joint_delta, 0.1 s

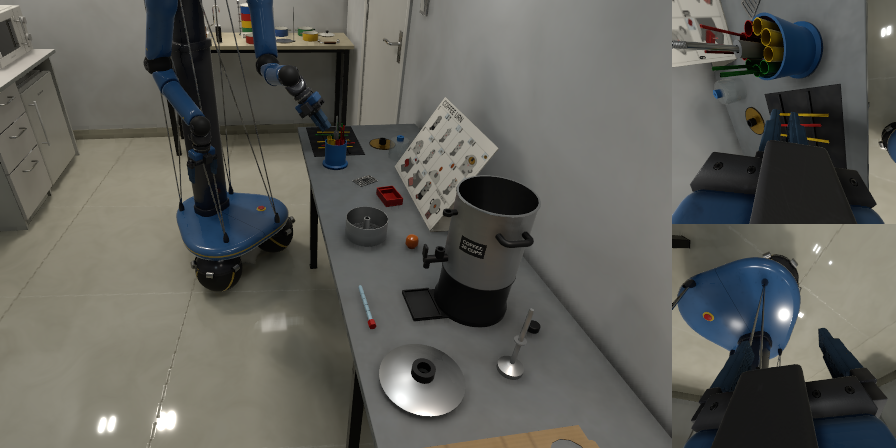R joints 10 -35 99 0 -73 -5, 136 -225 636, -15 3 -99, -9 -100 -2, 94. L joints -34 10 95 -31 -83 -42, 553 38 871, 57 24 -78, -76 -21 -62, 14. Torso joints 685. Base. Camera 1500 -1276 1520, -46 69 -56, 82 57 3

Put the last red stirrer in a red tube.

L488507471470454305500 B500500500
